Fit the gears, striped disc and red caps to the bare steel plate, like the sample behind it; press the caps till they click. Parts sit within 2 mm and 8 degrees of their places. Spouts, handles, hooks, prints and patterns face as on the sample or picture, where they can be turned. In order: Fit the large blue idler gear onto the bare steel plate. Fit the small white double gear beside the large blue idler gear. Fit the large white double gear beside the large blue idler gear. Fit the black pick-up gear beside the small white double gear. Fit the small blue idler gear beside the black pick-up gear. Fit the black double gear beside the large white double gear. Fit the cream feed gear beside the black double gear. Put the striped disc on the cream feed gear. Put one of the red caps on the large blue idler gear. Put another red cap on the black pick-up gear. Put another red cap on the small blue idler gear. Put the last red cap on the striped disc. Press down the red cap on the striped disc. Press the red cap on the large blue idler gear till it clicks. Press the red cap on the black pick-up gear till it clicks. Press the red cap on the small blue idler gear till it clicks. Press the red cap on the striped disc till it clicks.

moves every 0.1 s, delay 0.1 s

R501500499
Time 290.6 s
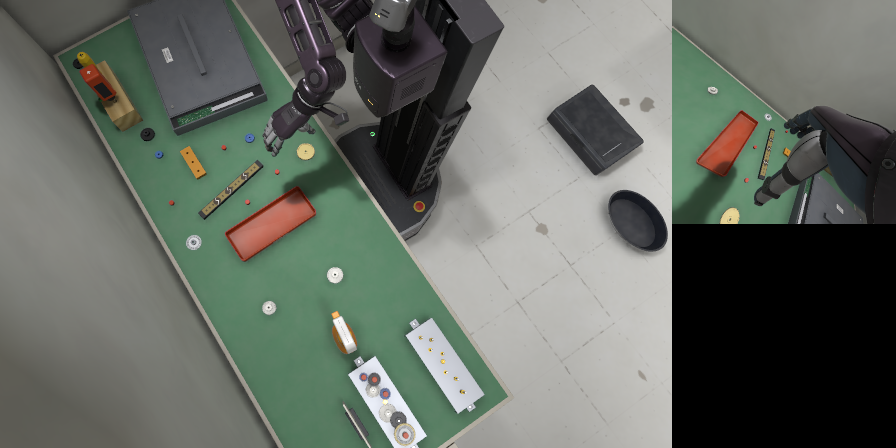C575 R472761367500600500413500450081t513490603i518589604m503590605r489590602l476588586e469697441

R501497499
R501490500e500491500
R501482500e500482500
R501478500e500477500
R501480499e500478499
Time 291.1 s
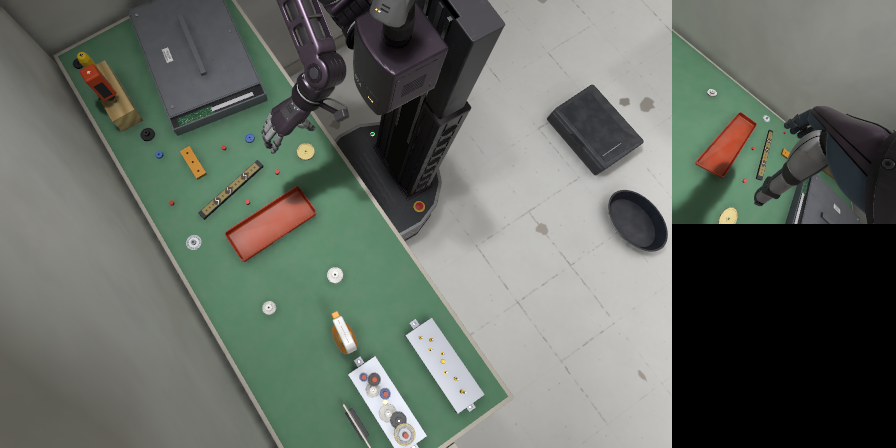C575 R472755367500600500413500450081t513490603i518589604m503590605r489590602l476588586e469694441

R500486499e500484499
hold
hold
hold
hold
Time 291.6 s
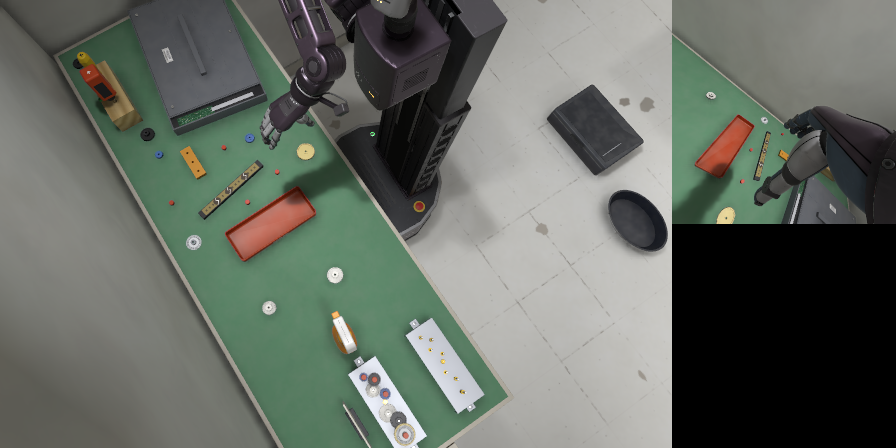C575 R472751367500600500413500450081t513490603i518589604m503590605r489590602l476588586e469687441

hold
R502500500500500499500
R505503500499501496500
R509507499499502490500
R514511499498504483500e490505501
R520513499497507475500e487507503
R526512499496509469500e482510504
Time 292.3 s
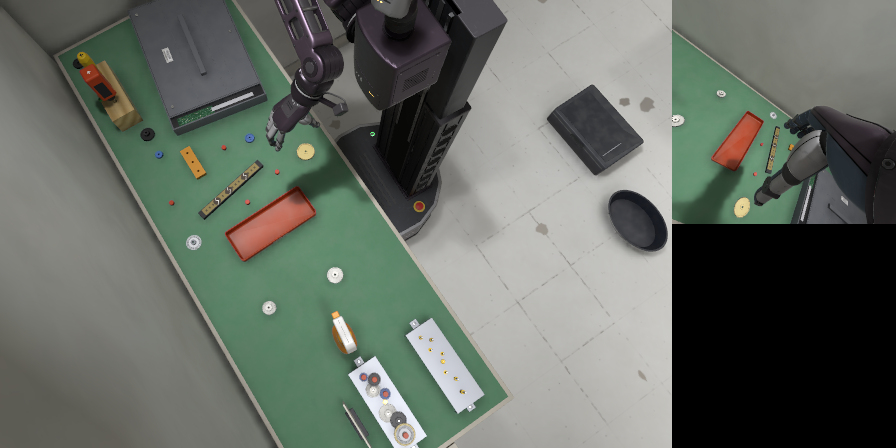C575 R475753367514599498413511453081t513490603i518589604m503590605r489590602l476588586e467689441

R531509497495512463500e478514505
R534504495495516457500e475517506
R534496491495521451500e473521507
R530486487496525447500e471524508
R522477484498529443500e470527510
